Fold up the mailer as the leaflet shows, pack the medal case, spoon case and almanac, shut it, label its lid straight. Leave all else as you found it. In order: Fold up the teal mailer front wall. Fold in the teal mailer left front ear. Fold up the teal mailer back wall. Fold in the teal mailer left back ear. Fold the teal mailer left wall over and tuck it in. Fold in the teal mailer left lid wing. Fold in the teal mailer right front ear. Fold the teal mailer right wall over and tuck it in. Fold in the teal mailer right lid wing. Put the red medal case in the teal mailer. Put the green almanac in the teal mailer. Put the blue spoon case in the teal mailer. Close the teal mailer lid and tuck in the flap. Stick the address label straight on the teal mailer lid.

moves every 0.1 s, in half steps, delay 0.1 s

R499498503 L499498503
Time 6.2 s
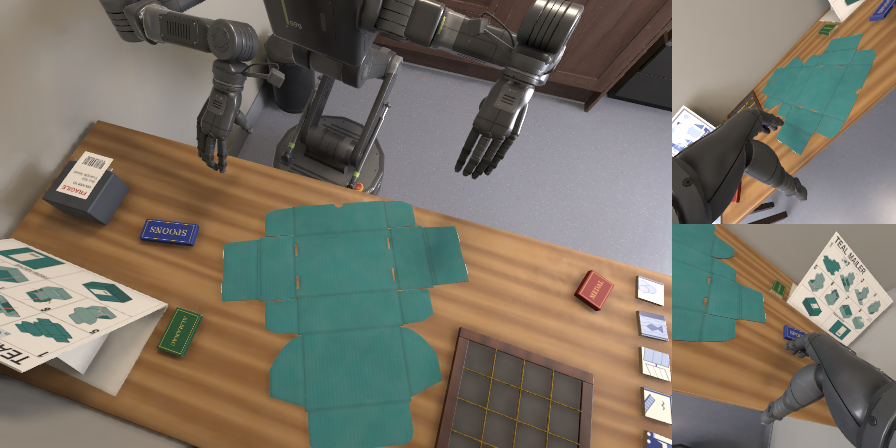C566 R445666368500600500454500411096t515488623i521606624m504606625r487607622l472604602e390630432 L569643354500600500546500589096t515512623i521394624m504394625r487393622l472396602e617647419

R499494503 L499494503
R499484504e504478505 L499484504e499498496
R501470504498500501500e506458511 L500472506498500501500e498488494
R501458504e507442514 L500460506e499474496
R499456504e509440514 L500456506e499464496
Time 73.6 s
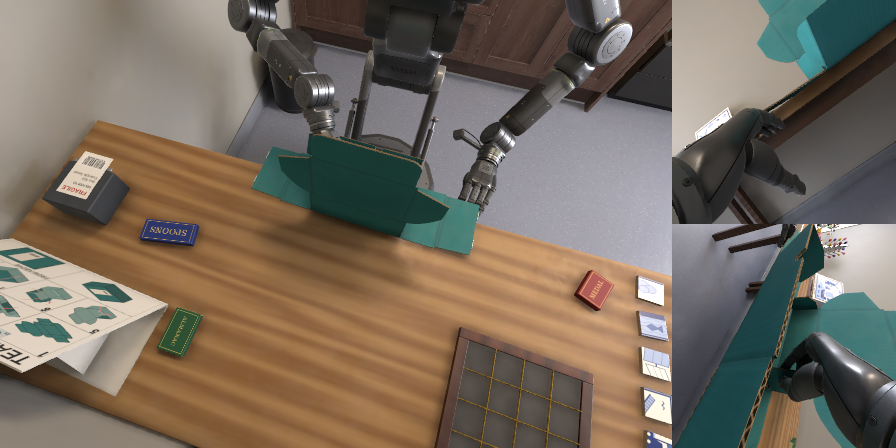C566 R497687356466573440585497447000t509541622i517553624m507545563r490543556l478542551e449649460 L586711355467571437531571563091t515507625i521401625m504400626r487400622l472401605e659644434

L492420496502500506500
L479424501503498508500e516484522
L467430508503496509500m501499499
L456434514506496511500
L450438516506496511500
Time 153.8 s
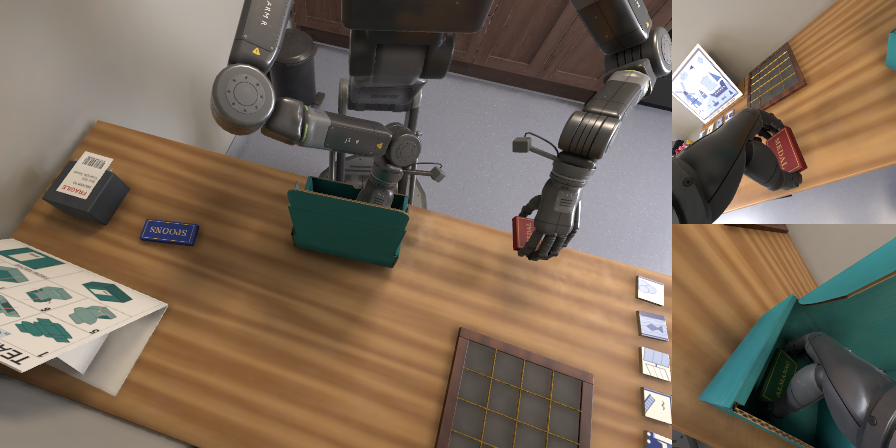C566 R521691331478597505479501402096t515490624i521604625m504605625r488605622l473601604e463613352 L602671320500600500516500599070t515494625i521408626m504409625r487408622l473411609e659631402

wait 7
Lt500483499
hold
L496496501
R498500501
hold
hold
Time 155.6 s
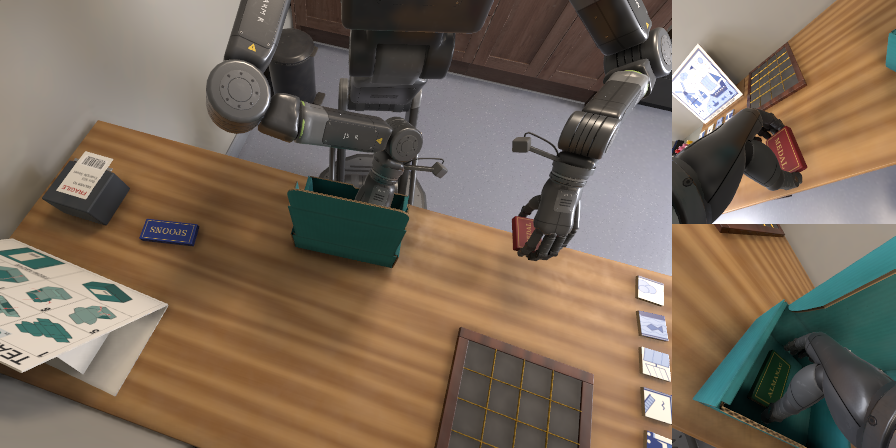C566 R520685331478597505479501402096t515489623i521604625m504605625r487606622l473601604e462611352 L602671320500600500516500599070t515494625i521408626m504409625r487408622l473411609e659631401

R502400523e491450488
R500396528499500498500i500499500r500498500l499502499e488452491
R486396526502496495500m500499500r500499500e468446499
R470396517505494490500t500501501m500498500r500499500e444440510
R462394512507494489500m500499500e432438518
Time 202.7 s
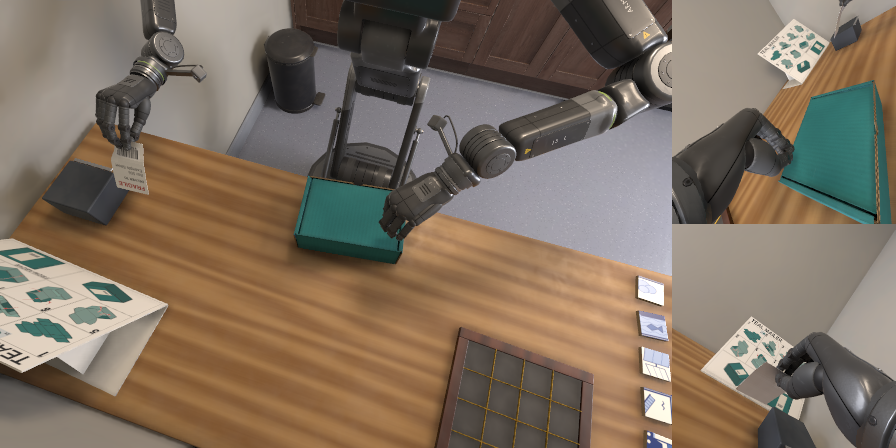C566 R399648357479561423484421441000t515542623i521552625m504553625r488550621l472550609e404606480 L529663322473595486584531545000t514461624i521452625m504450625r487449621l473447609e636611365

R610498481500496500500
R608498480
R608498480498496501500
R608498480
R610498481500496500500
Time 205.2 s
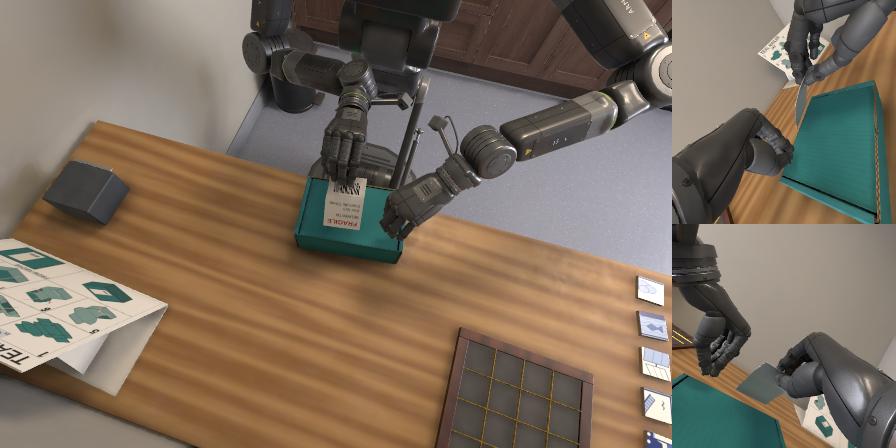C566 R509647337486559420490419442000t515542624i521552625m504553625r488550621l472550609e458660439 L530663322473595486584531545000t514461624i521452625m504450625r487449621l473447609e636611365

hold
R496500501 L496496501
R494500502
R494500502
L497498503
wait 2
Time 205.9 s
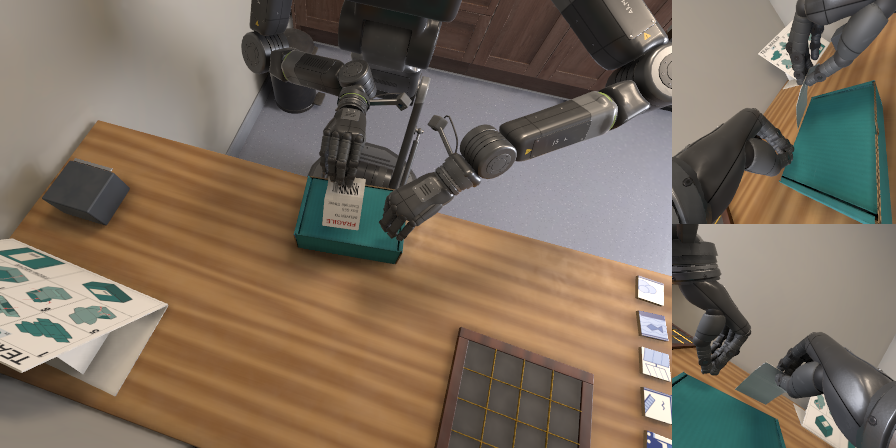C566 R508648337486559420490419442000t515542624i521552625m504553625r488550621l472550609e458660439 L529663322473595486584531545000t514461624i521452625m504450625r487449621l473447609e636611365

R500510500500502500500
R500522500501504502500m501495497 Lt500496499
R500528500
R498528501
R499528504
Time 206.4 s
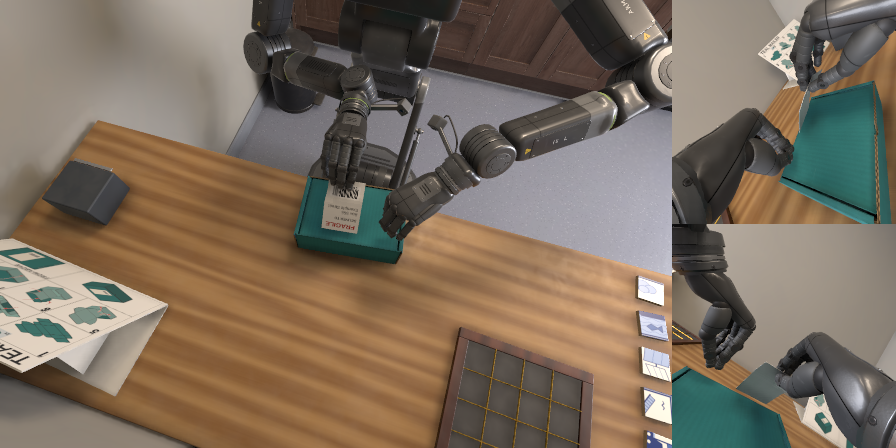C566 R508652337484559421490419442000t515542624i521552625m504553625r488550621l472550609e459661440 L529663322473595486584531545000t514461624i521452625m504450625r487449621l473447609e636611365

R501528508 L498498501
R500528513
R499526515
R500524517
R502524516 L496498501
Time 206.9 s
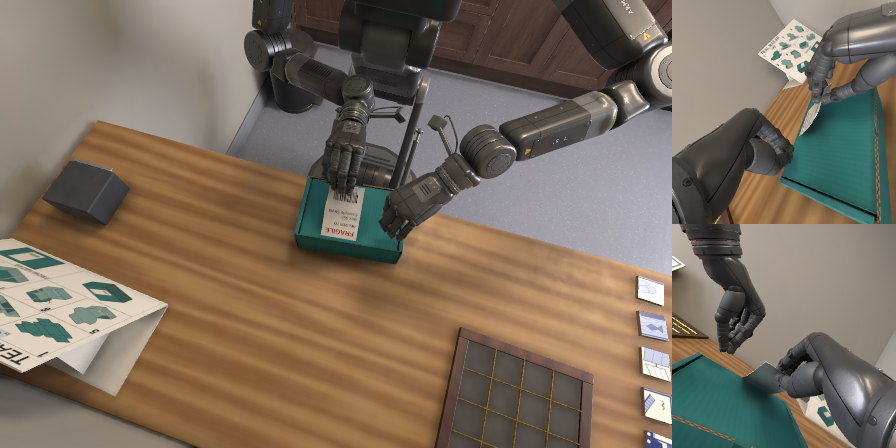C566 R508659339484559421490419442000t515542624i521552625m504553625r488550621l472550609e459661443 L529663322473595486584531545000t514461624i521452625m504450625r487449621l473447609e636611365

R501522515 L482502504
R501522515 L463508505
R501522515 L441514509e455528480
R501522515 L424516509
R498520513 L421516510
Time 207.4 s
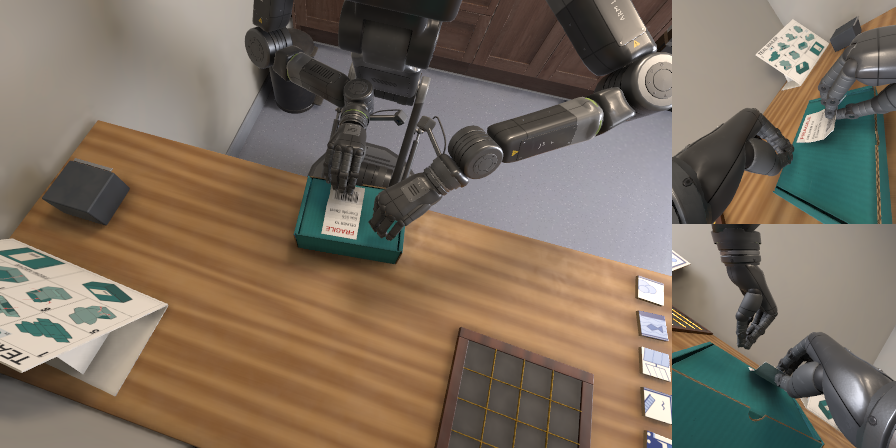C566 R509665343484559421490419442000t515542624i521552625m504553625r488550621l472550609e459662447 L523665323473595486584531545000t514461624i521451625m504450625r487449621l473447609e630615363

R498520511 L427518510
R499516509 L448518508
R501510508 L466518506
L485518505
L495520504
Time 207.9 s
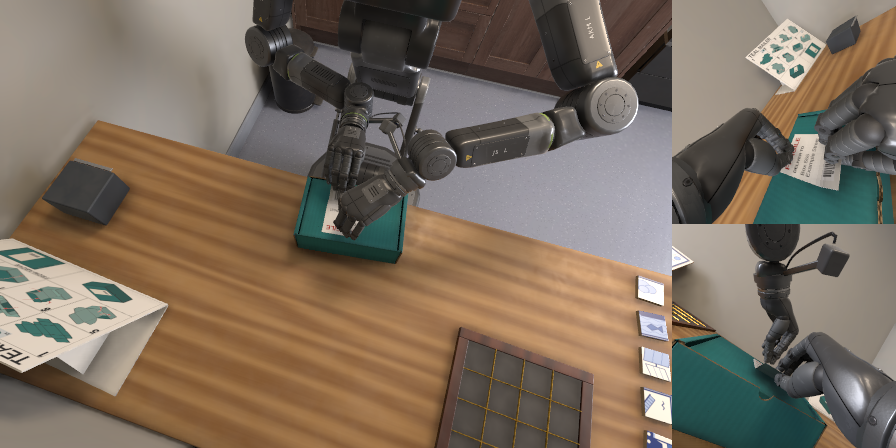C566 R509670345484559421490419442000t515541624i521552625m504553625r488550621l472550609e459662449 L507670325473595486584531545000t514461624i521451625m504450625r487449621l473447609e617623359

L499516504
Rt501506498i499493498m500497499 L499514504t501495499i500499500m500501500
Rt500502499i500498499m500499500 L499514503t501494498i500500499
Rt500499500i500501500m500501500r500501500l500501500
Rt500499500m500502500r500502500l500502500
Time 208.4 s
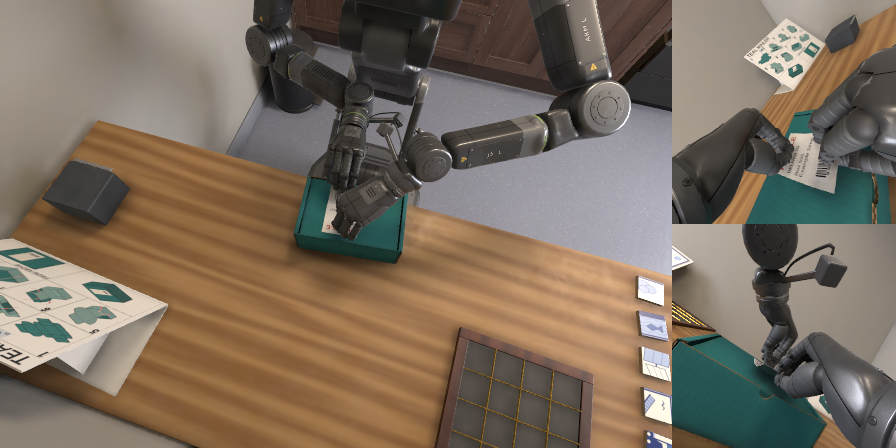C566 R510670345484559421490419442000t515540624i521552626m504553625r488550621l472550609e459662449 L507672325472595485584531545000t513459623i521451625m504450625r487449621l473447609e616625360

Rt500499500i500502500m500502500r500503500l500503500 Lt501496498
Rt500498500i500502500m500503500r500503500l500503500 Li501500499
Rt500494500i500507500m500506500r500507500l499507500
Rt500491500i500508500m500507500r500509501l501509500
Rt500491500l500509500 Li500499500
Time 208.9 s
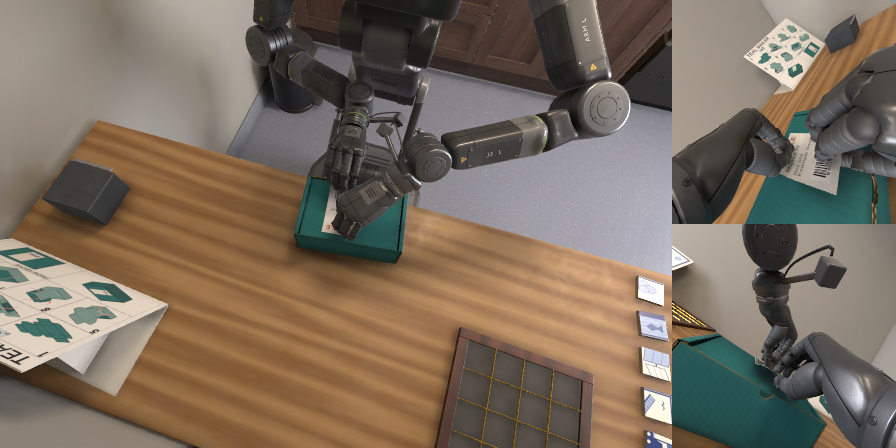C566 R510670345484559421490419442005t515537624i521556625m504557625r488555621l472554609e459662449 L507672325472595485584531545000t513459622i522452625m504450625r487449621l473447609e616625360

Rt500493500r499504501l500507500
Rt500495500 Lt501496499
Rt500496500
Rr500501500
R499500503500500500500
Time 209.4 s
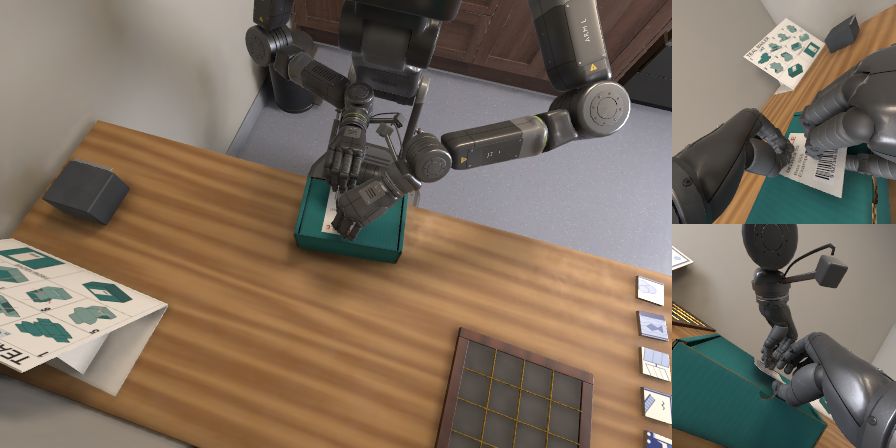C566 R510670345484559421490419442018t515529624i521562625m504562625r487562622l472565609e459662449 L506672325472595485584531545000t513459622i522452625m504450625r487449621l473447609e616625360

hold
Rt499498501
Rt499499501 Lt501497499i500498500
R498500501t499497501i500502500m500502500r500502500l500502500
R499498509 Li501498500
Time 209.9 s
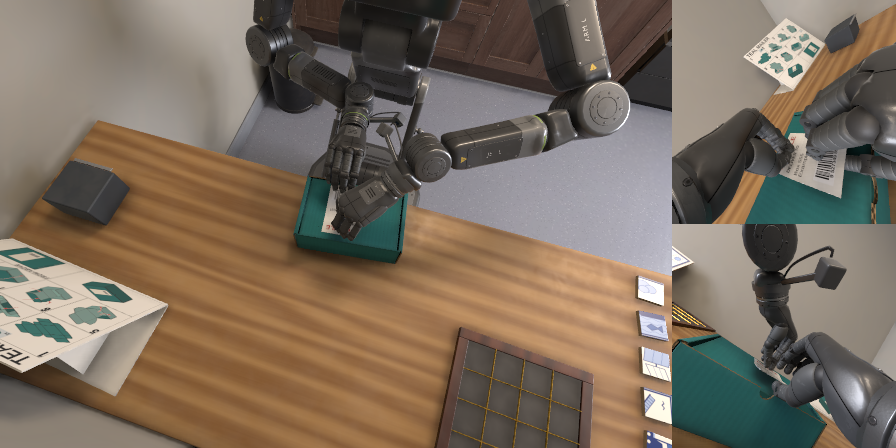C566 R510670346484559421490419442019t515529624i521562625m504562625r487563622l472565609e459662449 L506672325472595485584531545000t513458622i522452625m504450625r487449621l473447609e616625360

R501494519t500494501i500504500m500504501r500504500l500504500 Li501498500
R502490529t500493501i500504500m500504501l500504500 Li501498500
R500486536t500494500m500503500r500503500 Li500498500
R487486541t500492500i500504500m500504500r500504500l500504500 Li500498500
R470482541t500494500i500502500m500502500r500502500l500502500 Li500498500
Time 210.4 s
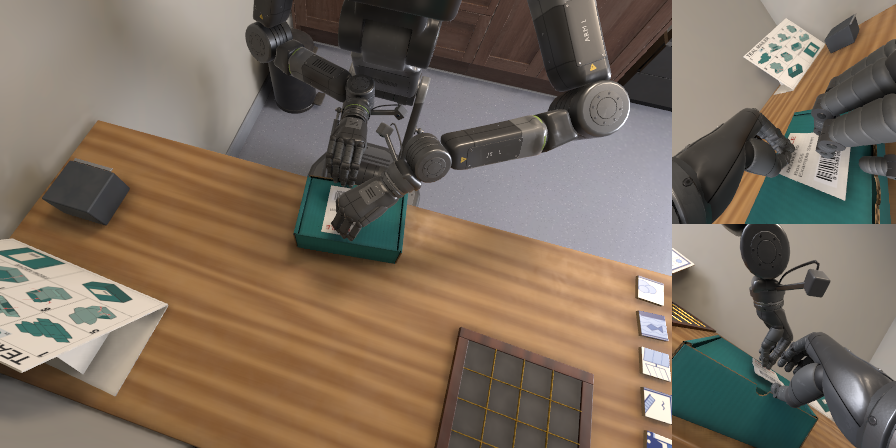C566 R510669351484559421490419442028t515524625i521567625m504567625r487568622l472570609e458662453 L506672325472595485584531545000t513458622i522452625m504450625r487449621l473447609e616625360

R447478534t500498500i500504500m500504500r500504500l500504500 L498506501i500498500
R429474528t500501500m500504500e434474528 L499500503i501498500
R416470520t500501500i500504500m500504500r500504500l500504500e422464524 L499490504i501498500
R410468511t500500499 L502480510i501498500
R414468510t500499500i500502500m500502500r500502500l500502500 L506480528t500499500i500497501
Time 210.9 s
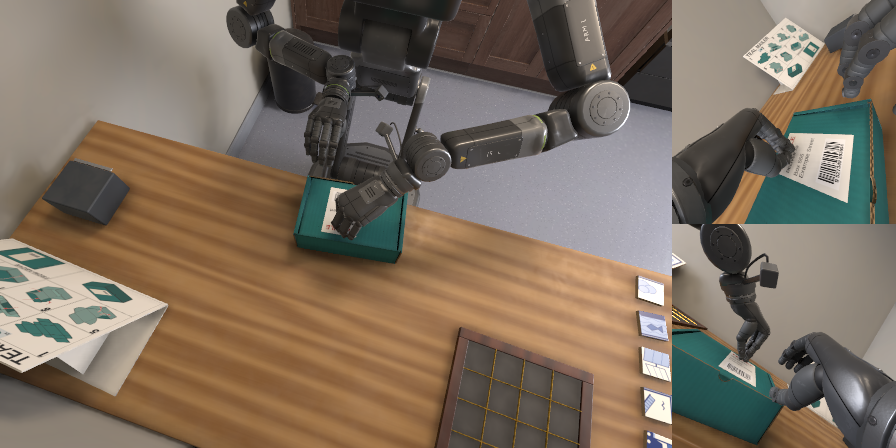C566 R496663360484559421490419442038t515520625i521573625m504573625r487573622l472575609e444657462 L506672326473595486584531545000t513459622i522452625m504450625r487449621l473447609e616625360

R427470510 L508490546
R450478508t500499500i500501500r500501500l500501500 L507508542i500497500
R470486505 L504522524
R485494501 L503526509
L501518502
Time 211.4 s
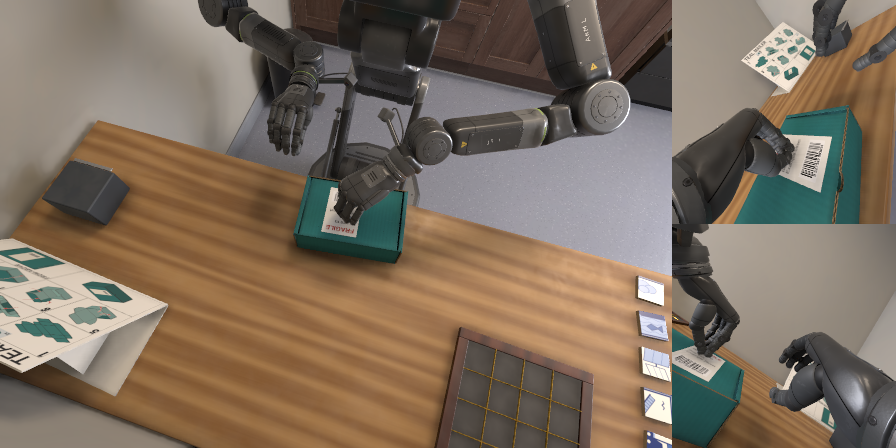C566 R480657362484559421490419442041t515519624i521575625m504575625r487575622l472577610e430648466 L508672334473595485584531545000t513460623i522451625m504450625r487449621l473447609e619628364

L502514499t501497499i500499500
L500512500t501496499
L500506500t501497499m500502499
L499498503
L502488512
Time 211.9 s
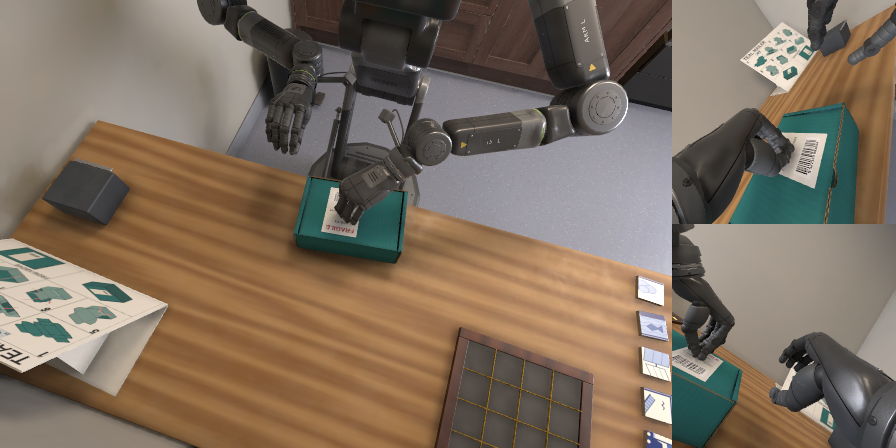C566 R480656362484559421490419442041t515519624i521575625m504575625r487575622l472577610e430647467 L508673334472595485584531545000t513458622i522451625m504450626r487449621l473447609e619629364

L505478526t501500500i501497500m500501499
L509480542i501497500
L508492550e513506512
L506512540
L504526522
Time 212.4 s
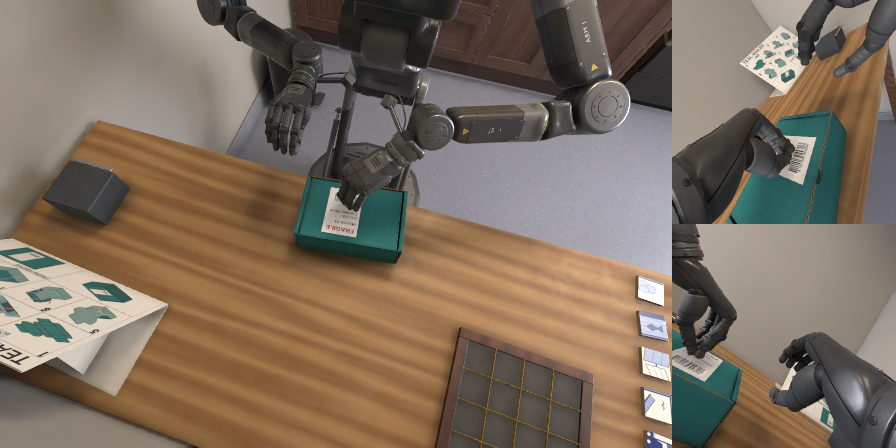C566 R479656362484559421490419442041t515519624i521575625m504575625r487575622l472577610e430647467 L509670342473595486584531545000t513460623i522452625m504450625r487449621l473447609e622629366

L501526508i500497500
L501516502i500497500
L500514500t501497500i500498500
L500512500t501497499i501497500m500502499
L499508498t501500500i501497500m500500499r500498500l499499500
